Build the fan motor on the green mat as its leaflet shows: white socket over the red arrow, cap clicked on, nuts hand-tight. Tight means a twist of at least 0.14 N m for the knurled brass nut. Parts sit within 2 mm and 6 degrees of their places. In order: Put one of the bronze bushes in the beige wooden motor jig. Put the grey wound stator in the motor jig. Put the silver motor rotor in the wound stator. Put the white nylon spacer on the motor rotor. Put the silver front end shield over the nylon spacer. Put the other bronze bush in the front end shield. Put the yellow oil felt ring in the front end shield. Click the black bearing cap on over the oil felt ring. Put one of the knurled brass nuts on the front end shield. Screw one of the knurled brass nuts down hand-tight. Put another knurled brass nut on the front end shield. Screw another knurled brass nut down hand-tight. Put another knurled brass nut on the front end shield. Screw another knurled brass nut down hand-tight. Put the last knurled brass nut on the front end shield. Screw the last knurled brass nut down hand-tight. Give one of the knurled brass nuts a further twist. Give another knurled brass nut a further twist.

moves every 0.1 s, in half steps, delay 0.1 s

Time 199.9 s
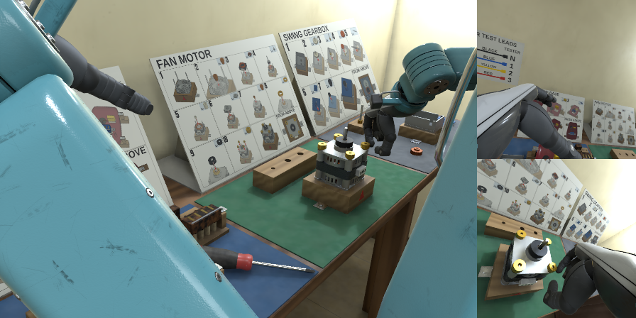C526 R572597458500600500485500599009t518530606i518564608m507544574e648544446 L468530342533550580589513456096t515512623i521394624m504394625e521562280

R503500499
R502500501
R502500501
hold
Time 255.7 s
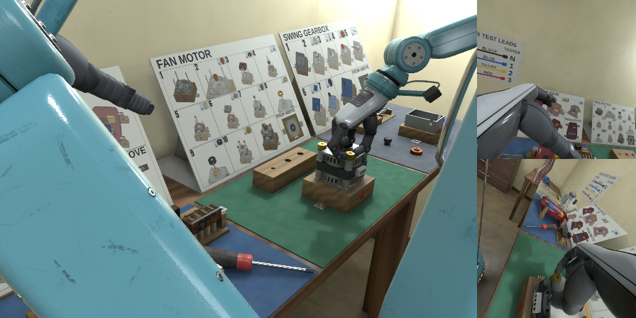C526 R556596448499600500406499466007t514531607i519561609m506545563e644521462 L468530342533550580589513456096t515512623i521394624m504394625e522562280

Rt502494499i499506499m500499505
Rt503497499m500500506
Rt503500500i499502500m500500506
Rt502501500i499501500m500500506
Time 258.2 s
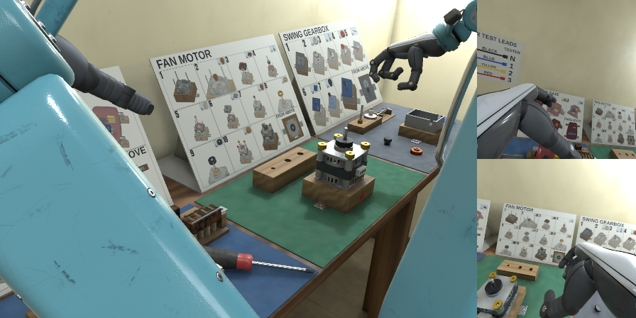C526 R583569488452583472450501587032t516514608i516579609m506544574e677498451 L468530342533550580589513456096t515512623i521394624m504394625e522562280

R510496515498508504500
R504500505499504502500
hold
R500500500
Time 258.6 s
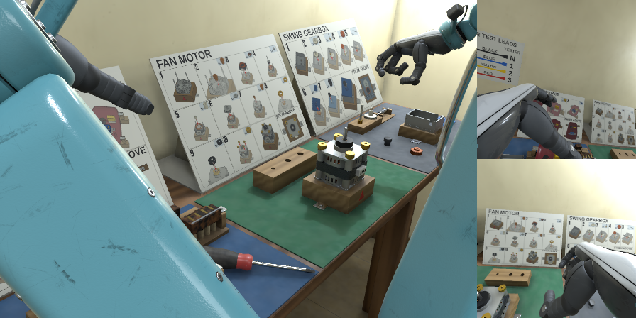C526 R585569490449582473454500589032t516514608i516579609m506544574e677498450 L468530342533550580589513456096t515512623i521394624m504394625e522562280

hold
hold
hold
hold
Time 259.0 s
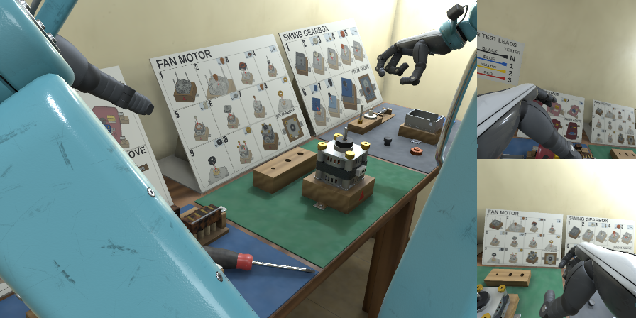C526 R585569490449582473454500589032t516514608i516579609m506544574e677498450 L468530342533550580589513456096t515512623i521394624m504394625e522562280

hold
hold
hold
hold
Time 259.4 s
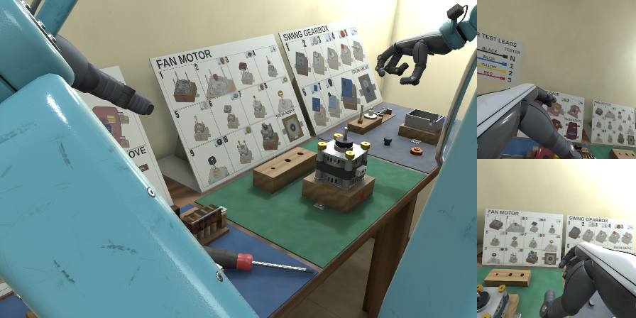C526 R585569490449582473454500589032t516514608i516579609m506544574e677498450 L468530342533550580589513456096t515512623i521394624m504394625e522562280

done
